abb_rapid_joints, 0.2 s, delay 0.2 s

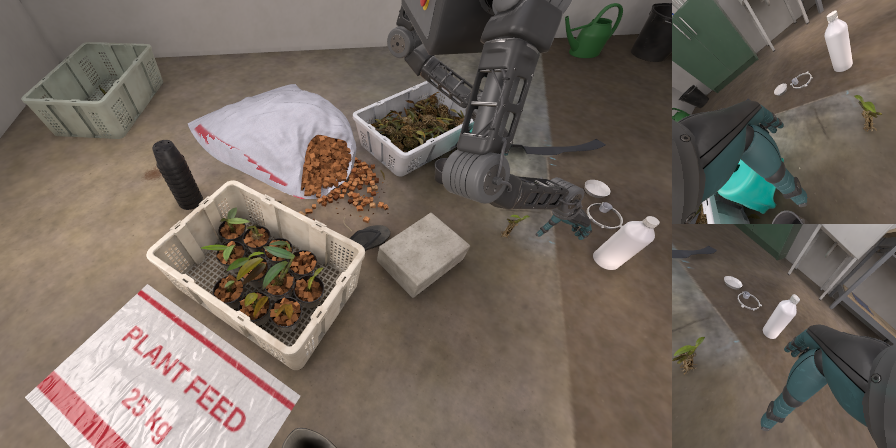R joints -25 35 -10 98 12 -32 25, 366 -353 288, 0 0 -100, 100 0 0, 96, tips 15 -12 123, 21 106 124, 4 106 125, -13 107 122. L joints -13 14 -47 94 -34 -53 64, 315 42 268, 0 0 -100, -100 0 0, 96, tips 15 12 123, 21 -106 124, 4 -106 125, -13 -107 122. Torso joints 28. Base. Camera -376 -898 1130, 6 61 -79, 99 -10 0
T_ROB_R: MoveAbsJ [-24.8,35.2,-10.1,98.5,12.4,-31.9,25.3], vmax, fine, tool0;
T_ROB_R: g_MoveTo 96.0;
T_ROB_R: Set_thumb [14.9,-12.0,123.1];
T_ROB_R: Set_index [21.1,105.6,124.3];
T_ROB_R: Set_middle [3.9,106.3,125.3];
T_ROB_R: Set_ring [-12.6,106.7,121.6];
T_ROB_L: MoveAbsJ [-12.7,13.8,-46.6,93.6,-33.9,-53.5,63.6], vmax, fine, tool0;
T_ROB_L: g_MoveTo 96.0;
T_ROB_L: Set_thumb [15.0,12.0,123.1];
T_ROB_L: Set_index [21.1,-105.6,124.2];
T_ROB_L: Set_middle [4.0,-106.2,125.3];
T_ROB_L: Set_ring [-12.6,-106.9,121.5];
Set_torso [28.3];
Set_base [0.0,0.0,0.0];

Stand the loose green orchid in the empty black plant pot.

T_ROB_R: MoveAbsJ [-24.8,35.3,-10.1,98.4,12.5,-31.9,25.3], vmax, fine, tool0;
Set_base [0.9,0.0,-1.0];
